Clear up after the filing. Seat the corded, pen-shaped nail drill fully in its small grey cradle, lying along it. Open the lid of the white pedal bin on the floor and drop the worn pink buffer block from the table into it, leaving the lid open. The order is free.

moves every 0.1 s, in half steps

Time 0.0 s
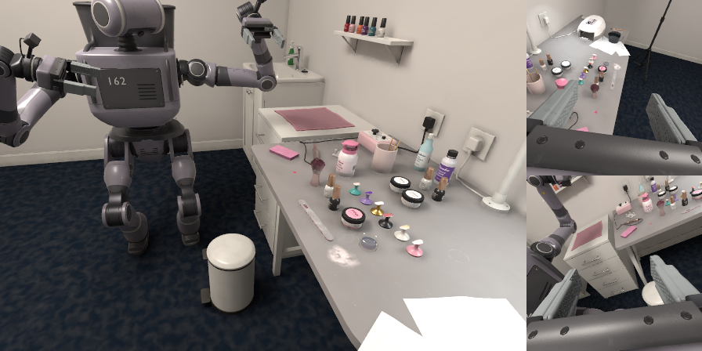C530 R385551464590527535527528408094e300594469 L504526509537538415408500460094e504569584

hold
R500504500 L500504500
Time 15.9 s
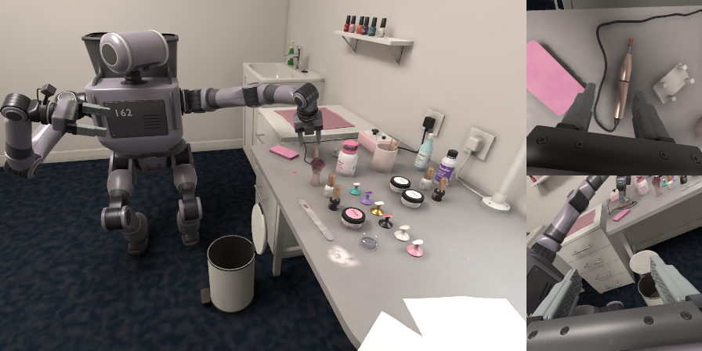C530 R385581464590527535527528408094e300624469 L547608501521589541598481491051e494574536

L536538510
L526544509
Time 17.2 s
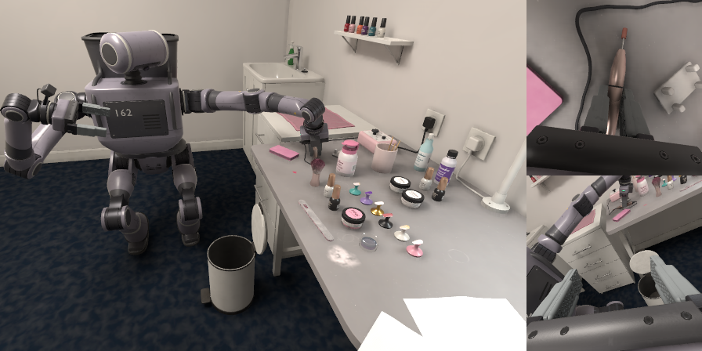C530 R385581464590527535527528408094e300624469 L553619503521589541598481491019e495580535

hold
hold
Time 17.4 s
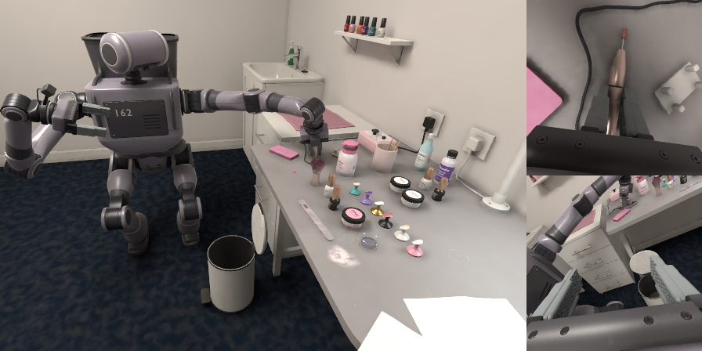C530 R385581464590527535527528408094e300624469 L553619503521589541598481491019e495580535

L500480500
L500458500500502500500
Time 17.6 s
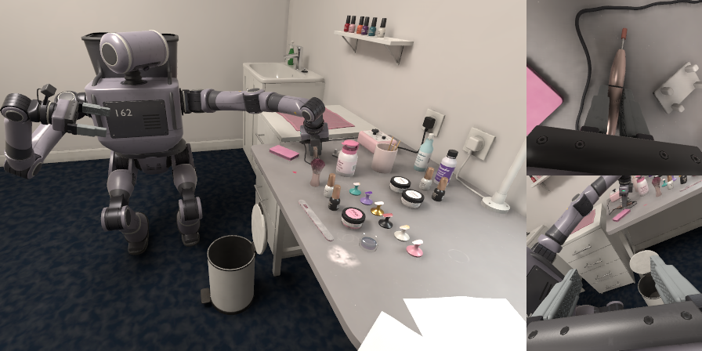C530 R385581464590527535527528408094e300624469 L554617504520589541598481491019e494579534

L503446498499512498500
L508452497501522497500
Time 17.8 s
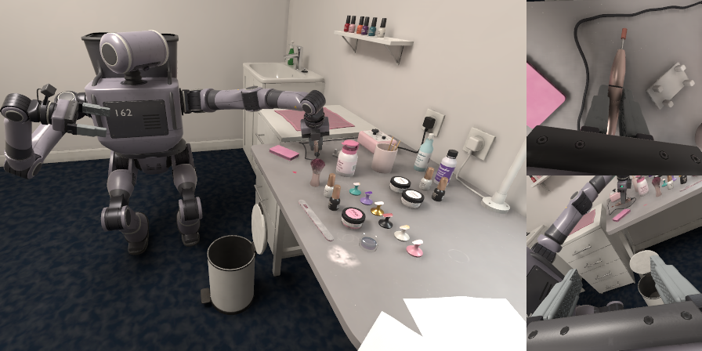C530 R385581464590527535527528408094e300624469 L554612503522589539597481488019e493576534

L509474496502528499500
L511494495500532500500
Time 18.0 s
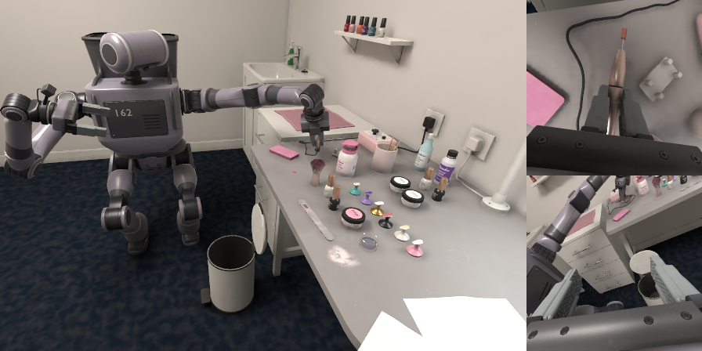C530 R385581464590527535527528408094e300624469 L555608503527589537595481478019e494575536

L514502500500536500500
L514500503501536502500
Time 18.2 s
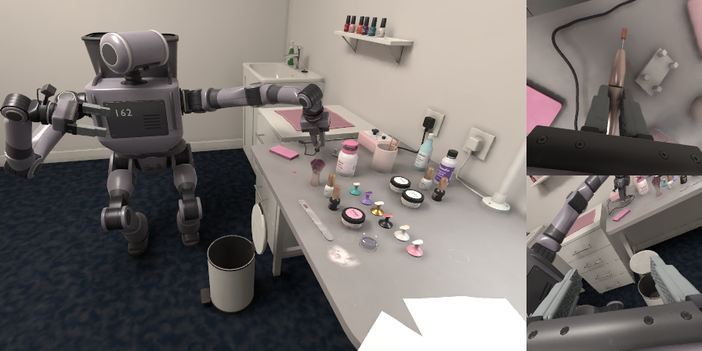C530 R385581464590527535527528408094e300624469 L556608503532589533592481465019e497575541

L515500504502534503500
L516498506504534502500
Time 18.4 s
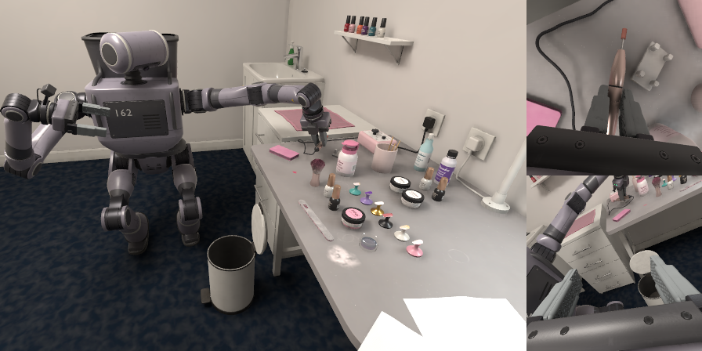C530 R385581464590527535527528408094e300624469 L558608503535589530586482453019e498575545

L518496509505534504500
L521496513506534505500
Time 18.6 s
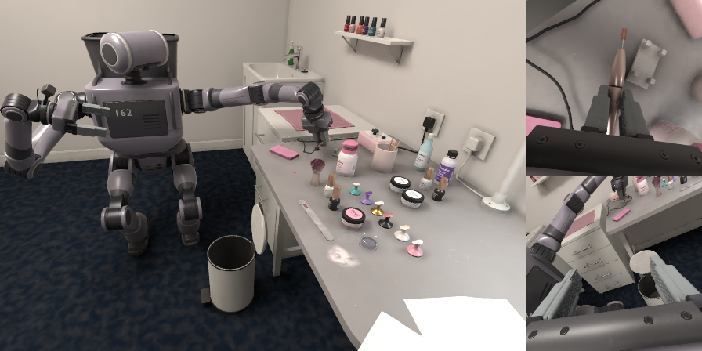C530 R385581464590527535527528408094e300624469 L560608504537589527580484442019e500575548

L522496514508534504500
L522494514508532502500
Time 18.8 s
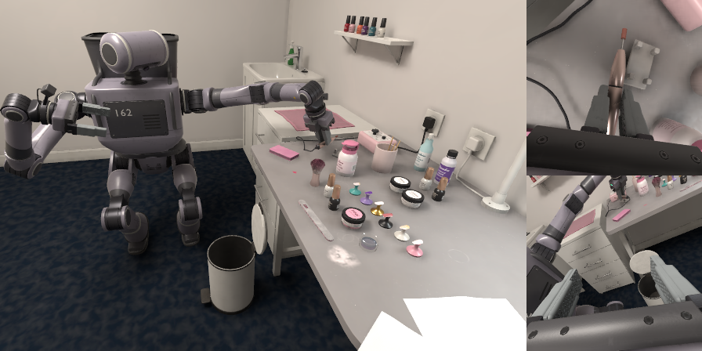C530 R385581464590527535527528408094e300624469 L562608506539589524572487432019e500575550

L511492502497520495500
L500490493486506490500
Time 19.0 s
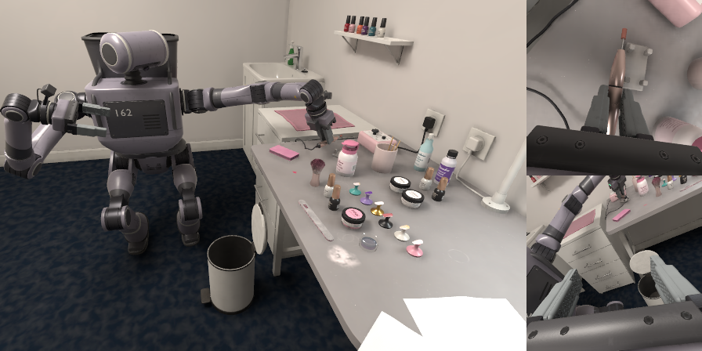C530 R385581464590527535527528408094e300624469 L564607506542588520565486426019e501576553

L494490487483498492500
L494494487487496495500
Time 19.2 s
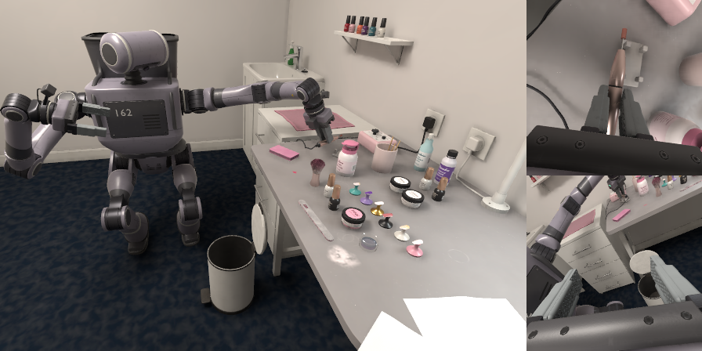C530 R385581464590527535527528408094e300624469 L563606505545588515565479427019e502576556

L496498491492496498500
hold
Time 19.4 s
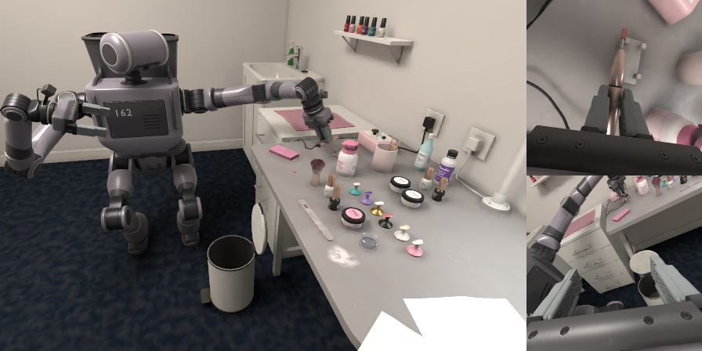C530 R385581464590527535527528408094e300624469 L563606504546588513566476429019e502577557

hold
hold
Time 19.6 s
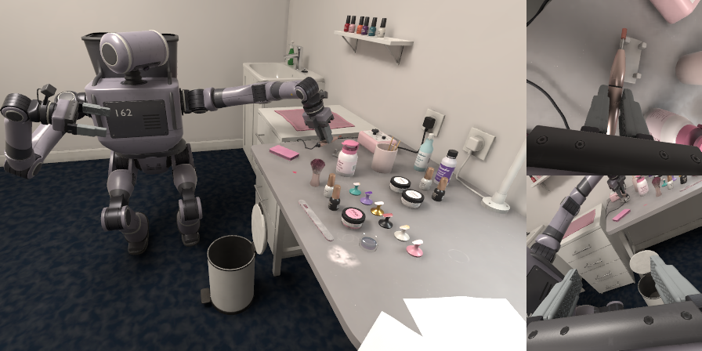C530 R385581464590527535527528408094e300624469 L563606504545588513566476429019e502576557

L522504507
L545508513
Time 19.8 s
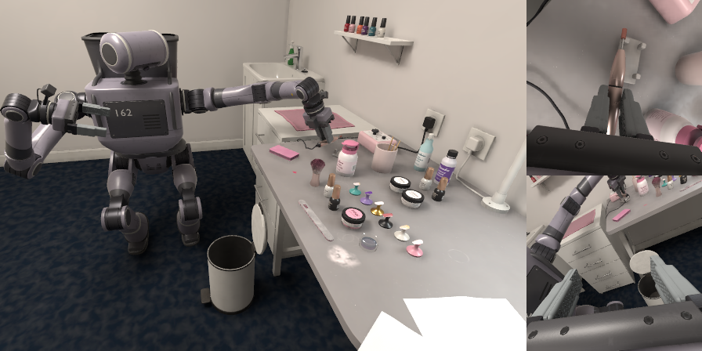C530 R385581464590527535527528408094e300624469 L564606504545588513566476429019e502577556

L559512516
L566512515501500497500
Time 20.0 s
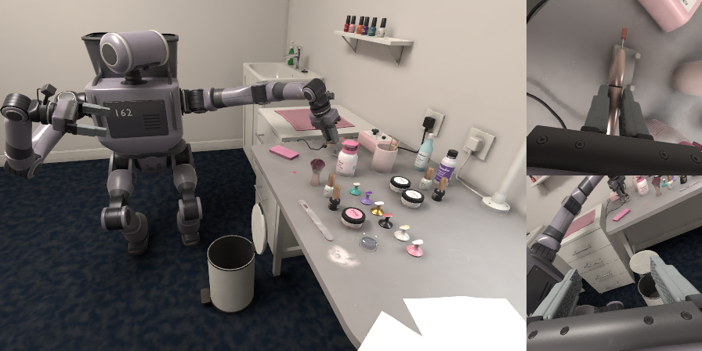C530 R385581464590527535527528408094e300624469 L571607506545589512566476429019e501577553

L562516516
L545524513
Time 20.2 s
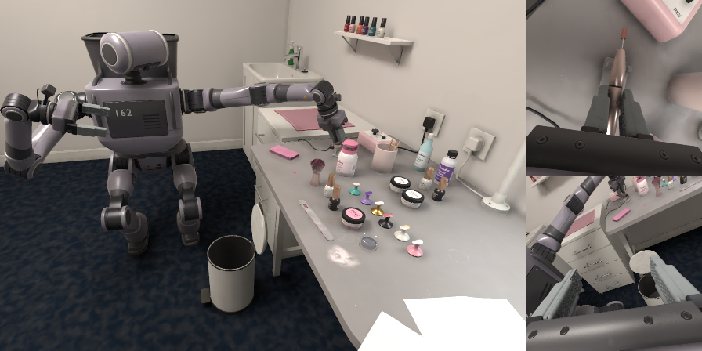C530 R385581464590527535527528408094e300624469 L576609507545588513566476429019e500577548

L526528506
L511528502
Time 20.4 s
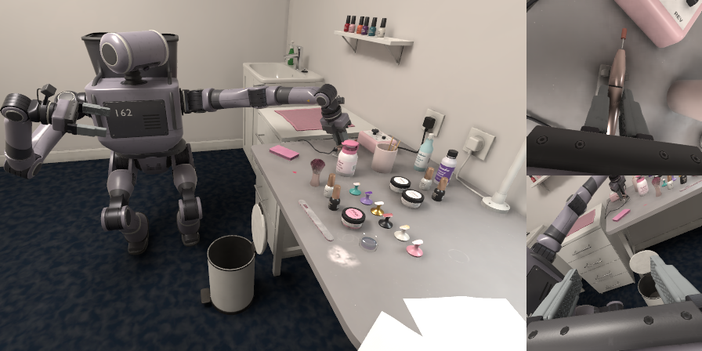C530 R385581464590527535527528408094e300624469 L581612509546588513566476429019e499578544

L504526499500498500500
L501526502
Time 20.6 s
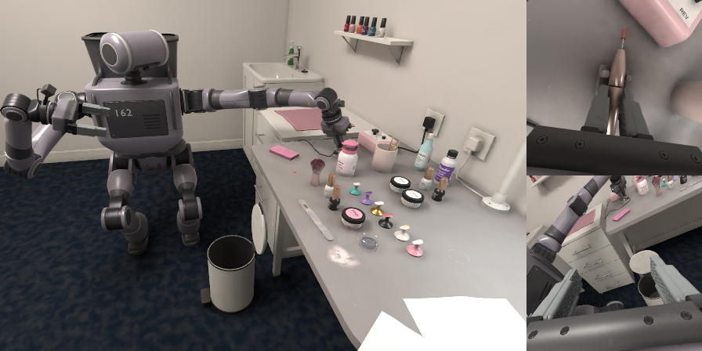C530 R385581464590527535527528408094e300624469 L581615509546588513567476430019e499579544

L500522500
L498512501
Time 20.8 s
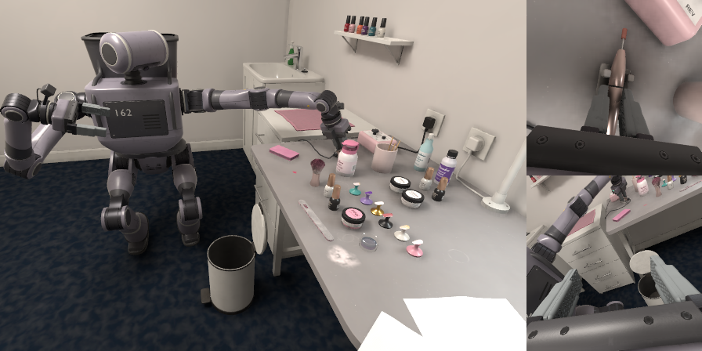C530 R384581464590527535527528408094e300624469 L581617509546588513567475430019e500580545

hold
hold
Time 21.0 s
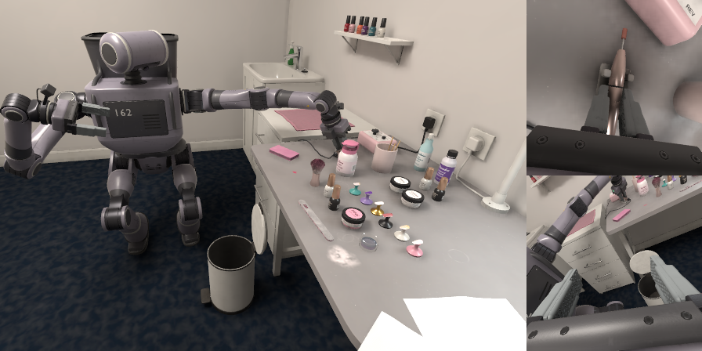C530 R384581464590527535527528408094e300624469 L581617509546588513567475430019e500580546

L501502502501500502517
L501494502
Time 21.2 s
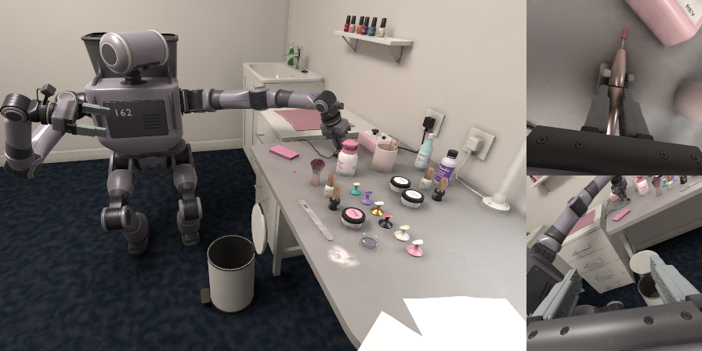C530 R385581464590527535527528408094e300624469 L581617509546588513567475430019e500580546

hold
L499494498
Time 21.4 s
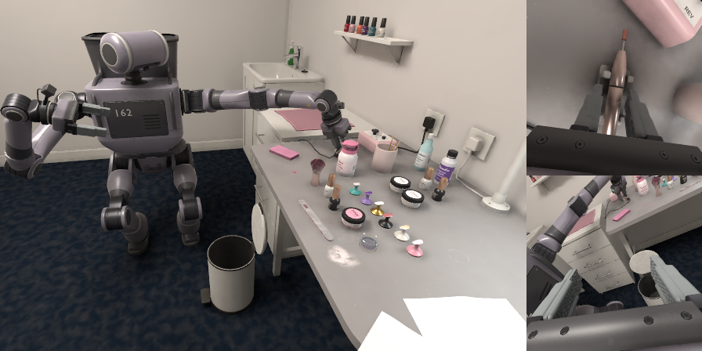C530 R385581464590527535527528408094e300624469 L581616509546588513567476430036e500580545

L499498498
hold
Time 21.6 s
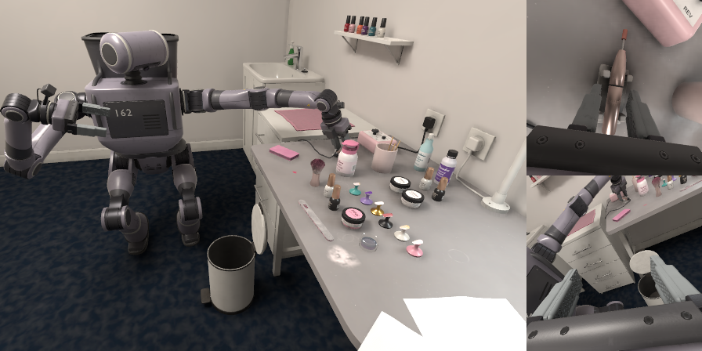C530 R385581464590527535527528408094e300624469 L581616509546588513567476430036e499580545

hold
hold
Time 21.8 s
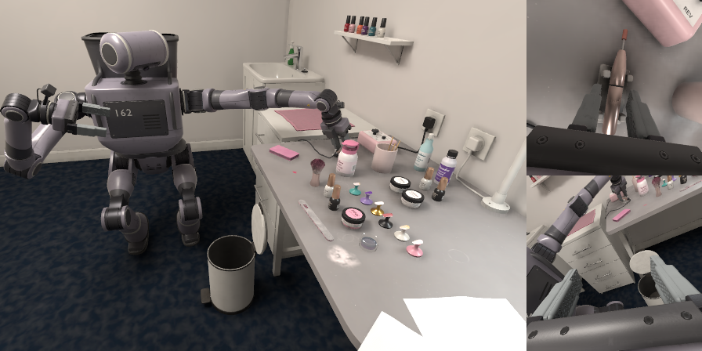C530 R385581464590527535527528408094e300624469 L581616509546588513567476430036e500580545

L498474501
L493452500500502500500
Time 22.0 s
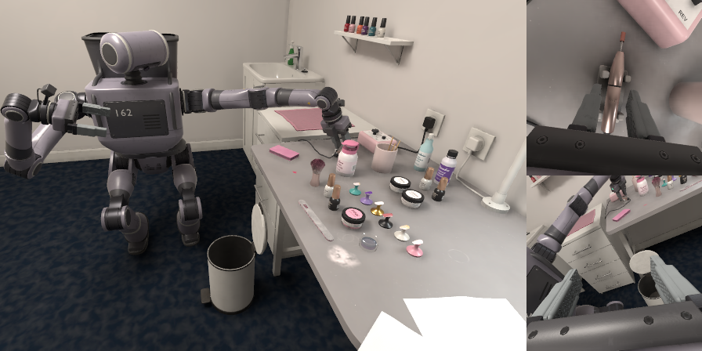C530 R385581464590527535527528408094e300624469 L581612509546588513567476429036e499579544

L477454491504508499500
L465470485509516499500
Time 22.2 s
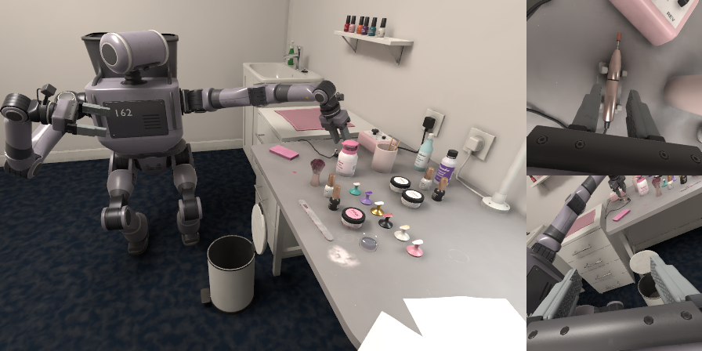C530 R385581464590527535527528408094e300624469 L578608507547587513564477426036e499577546

L459482486511522498500
L462494490511530498500
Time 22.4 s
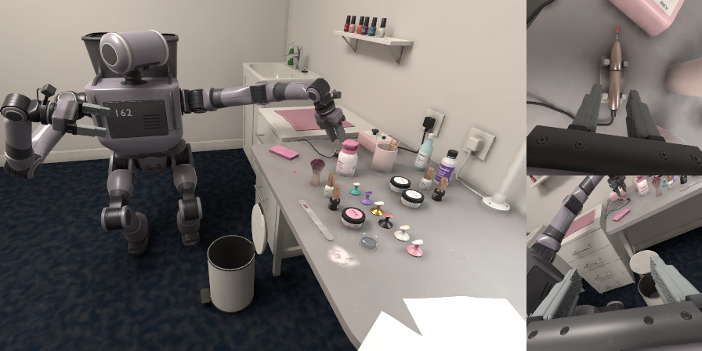C530 R385581464590527535527528408094e300624469 L573606506549586512556479420036e501576552

L468506493510534500540
L475506495509536503540
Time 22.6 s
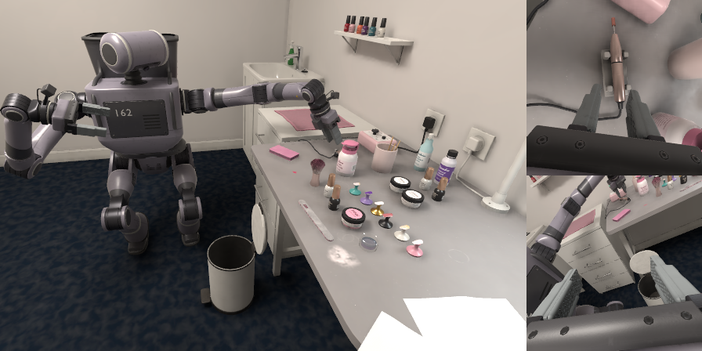C530 R385581464590527535527528408094e300624469 L570607505550586509545483412036e503577557

L481502496509538506540
L481502496508538504540e506498530
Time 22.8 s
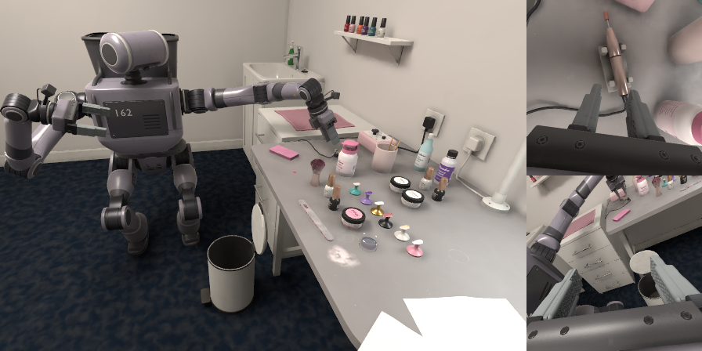C530 R385581464590527535527528408094e300624469 L568607505549587504532487406044e503578561

L477500494507536503540e504500531
L469498497507536503525
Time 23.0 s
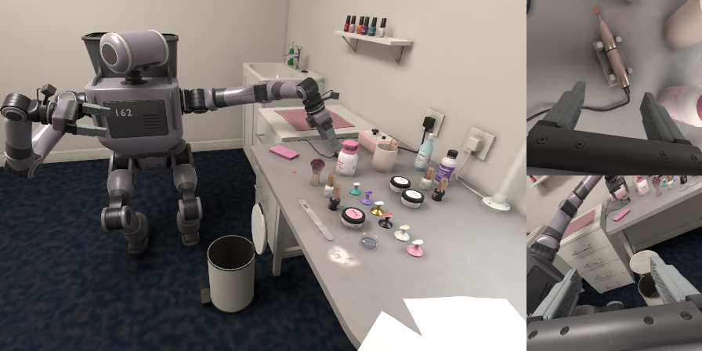C530 R385581464590527535527528408094e300624469 L566607505549587501522489403076e504578564

L461498495507538503500
L453496495507538500500
